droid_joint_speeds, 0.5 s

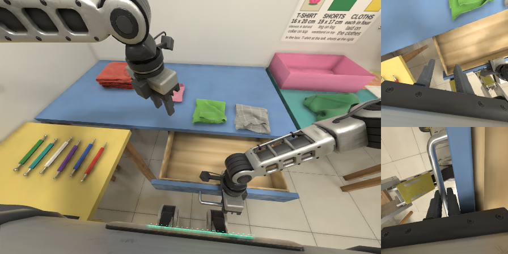R joints 76 30 -125 125 71 -61 9, 183 -108 704, -29 0 -96, 96 0 -29, 12. L joints 108 40 -96 120 98 -83 47, 378 105 973, 12 -7 -99, -53 -85 0, 40. Torso joints 360. Base. Head 5 52. Camera 115 7 1226, 61 5 -79, 9 -100 0

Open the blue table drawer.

[-0.01, -0.01, -0.02, 0.11, -0.29, -0.04, 0.25, 0.98, 0.00, 0.00, 0.00, 0.00, 0.00, 0.00, 0.00, 0.64, 0.000, 0.000, 0.000, 0.000, 0.00, 0.00]
